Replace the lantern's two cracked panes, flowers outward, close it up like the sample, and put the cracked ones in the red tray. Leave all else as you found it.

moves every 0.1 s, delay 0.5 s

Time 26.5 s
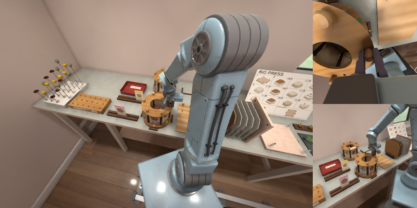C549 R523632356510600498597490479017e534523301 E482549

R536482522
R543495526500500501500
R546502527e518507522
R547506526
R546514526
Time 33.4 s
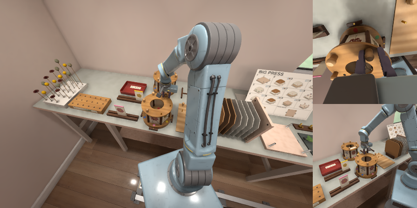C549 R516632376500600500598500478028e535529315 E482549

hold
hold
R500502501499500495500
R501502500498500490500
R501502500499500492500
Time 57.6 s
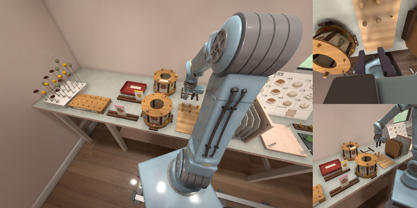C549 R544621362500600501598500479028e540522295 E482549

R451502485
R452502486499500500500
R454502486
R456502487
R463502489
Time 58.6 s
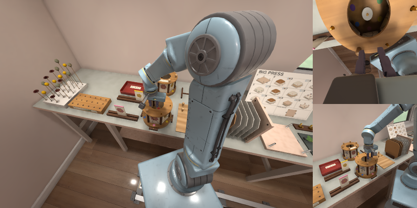C549 R492622347501600500598499479028e528522294 E482549

hold
R501508500
R501515500
R501517500
R501515500
R501515500
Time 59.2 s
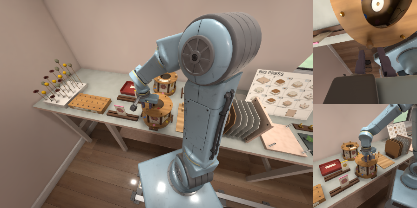C549 R487622345501600500598499479028e527522294 E482549

R501513500
R501507500
hold
R500502500500501500490
R500502500500501500490
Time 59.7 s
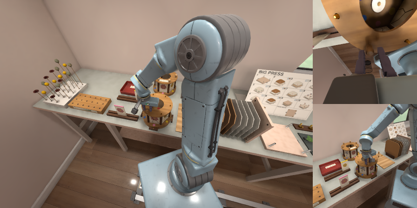C549 R487630345501600500598499479028e526524300 E482549

R500502500500500500490
R500502500500500501491
R500502500500500501491
R500502500500500500491
hold
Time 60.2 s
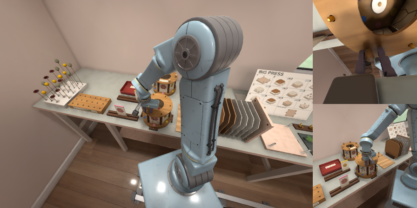C549 R488632346501600500598499478023e525524301 E482549

hold
R499501500501500506500
R498501501502500510500
R498502501502500508500
hold
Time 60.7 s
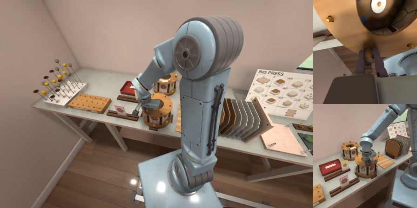C549 R488632345501600500598499478018e525524301 E482549

hold
R499492500500500499500
R501480500499500497500
R512471502499500495500
R526472505499500494500
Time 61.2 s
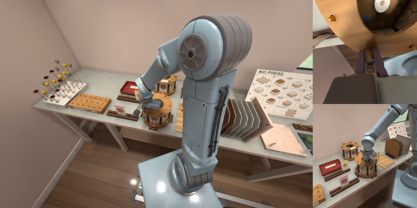C549 R488632346492600502597508478018e527523299 E482549

R539482508
R547494510
R551500511500500499500
R550500511
R551500511
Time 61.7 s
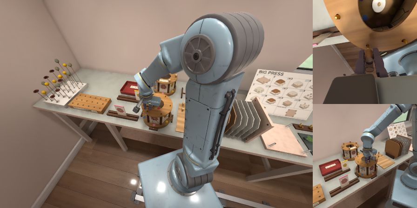C549 R491623346497600501598503478018e530521291 E482549

R551500511
R551500511
R551500511
R551500511
R551501511
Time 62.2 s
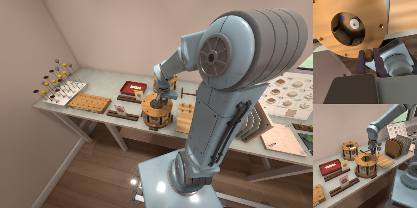C549 R517620352499600500598501478018e535520288 E482549

R550504510500500499500e516503514
R549508511
R546516510
R542525509
R533534507
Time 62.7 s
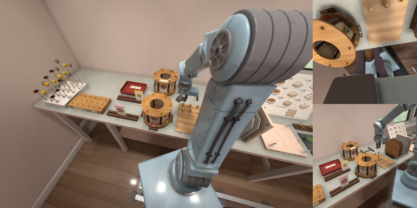C549 R545620357499600500598501478018e541521292 E482549

R525541506
R516547504
R509546502
R503538501
R501528500
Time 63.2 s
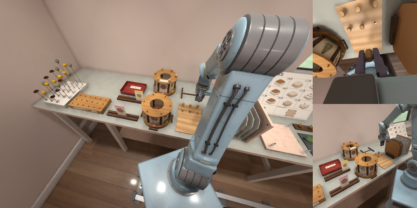C549 R570629362499600500598501478018e551526304 E482549

R500515500
hold
hold
hold
hold
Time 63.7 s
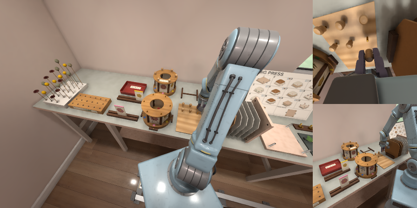C549 R576651364500600500598500478018e560534320 E482549

R499507500
R498513501
R499515501
R499512500
R500511500
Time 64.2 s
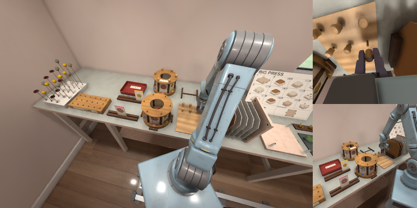C549 R576653364500600500598500478018e560535320 E482549

R500510500
R500506500
R500502500
hold
hold
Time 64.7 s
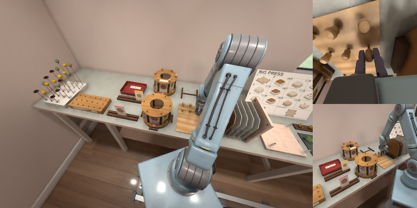C549 R575660364500600500598500478018e561538325 E482549

R500500500500500500510
hold
hold
hold
hold
hold
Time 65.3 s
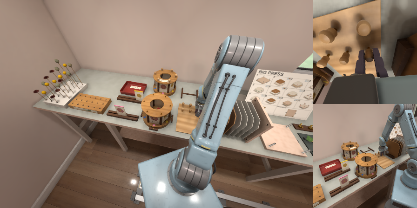C549 R575662364500600500598500478020e562539327 E482549

R499489500500497500500
R498476500500493500500
R498462500500488500500
R498454500500483500500
R494450497500479500500
R489452495500477500503
R481457493499476500500
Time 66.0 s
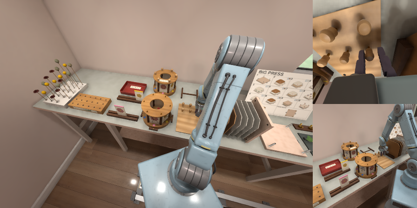C549 R575659364500600500598500481028e561536323 E482549

R473465490499476500507
R465475487500476500500
R459483484500477500505
R454491483500478500500
R452498482500479500506
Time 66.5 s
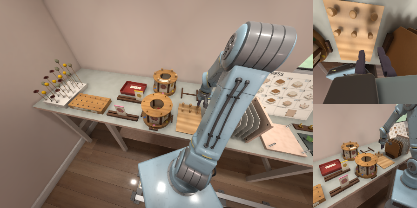C549 R571634363500600500598500518031e554526304 E482549

R451501482500480500500
R451501481500480500505
R452501482500481500500
R451502481499481500505
R451502482499481500500
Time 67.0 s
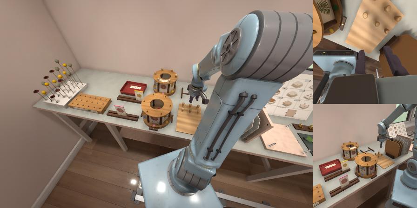C549 R550623355500600500582500558043e543521290 E482549

R453501482500481501505
R452501482500481501500
R454502483500482500500
R464502487500486500500
R474501490500490501500
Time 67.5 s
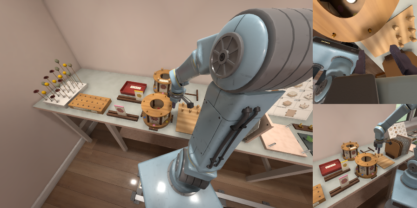C549 R524624345501600500555500584057e536519284 E482549

R486500495500495501500
R496500499500498500503
hold
hold
hold
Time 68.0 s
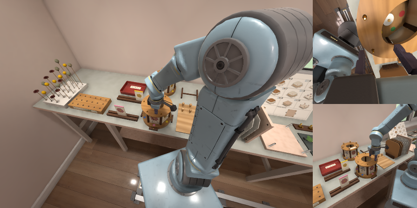C549 R501625336501600500525500597062e533520284 E482549

R500500500
hold
hold
R500507501
R500515501500501501500
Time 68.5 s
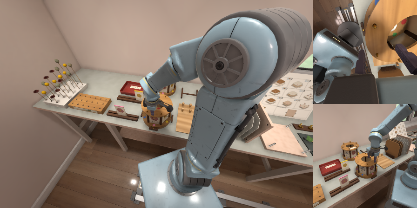C549 R498625335501600500522500597065e533520284 E482549

R500518501
R500517501
R500515502
R501513502
R501507501e503503510
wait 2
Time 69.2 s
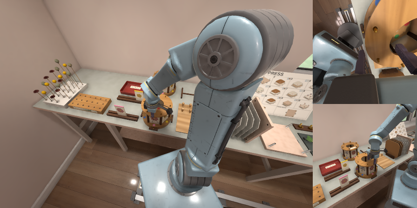C549 R498632336500600500523500597065e533521291 E482549

R499500500500500500460
R500500500500500500460
R500500500500500500460
R500500500500500500460
R500500500500500500490
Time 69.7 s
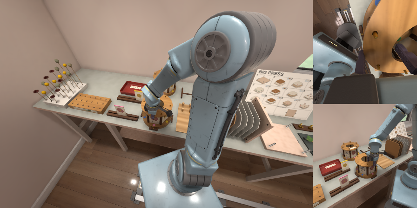C549 R499635336500600500523500597065e533522295 E482549

R500500500500500500490
R500500500500500500490
hold
hold
hold
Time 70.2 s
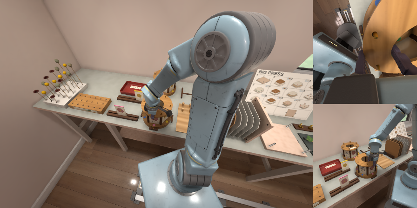C549 R499635336500600500523500597053e533522296 E482549

hold
R500487500
R502474500
R511465501
R523465504
R537478506
R548492507
R553499508
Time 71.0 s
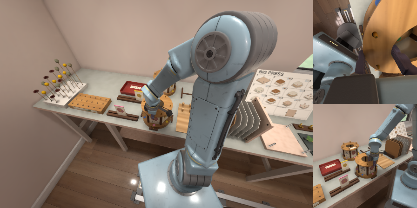C549 R499631336500600500523500597053e534521290 E482549

R555500508500500499500
R553500508
R553500509
R553500514
R550502520
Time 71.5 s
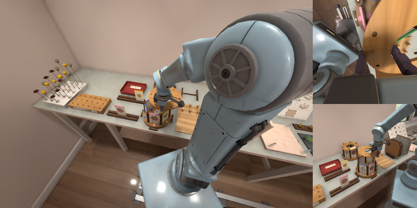C549 R517620339499600500523501597053e534519276 E482549

R545503528
R540504535
R531506542
R523507547
R517508551
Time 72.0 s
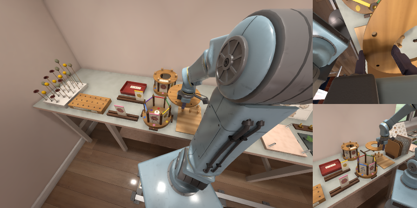C549 R545620345499600499523501597053e540519282 E482549

R511511550e521518541
R509518550
R509526546
R506535538
R504543529
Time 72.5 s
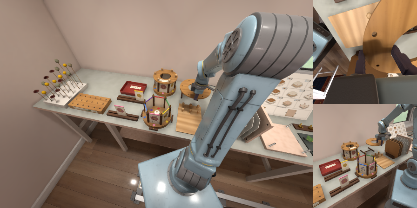C549 R564623366499600499523501597053e552525304 E482549

R502550519
R500551510
R499545504
R498537501
R498526500
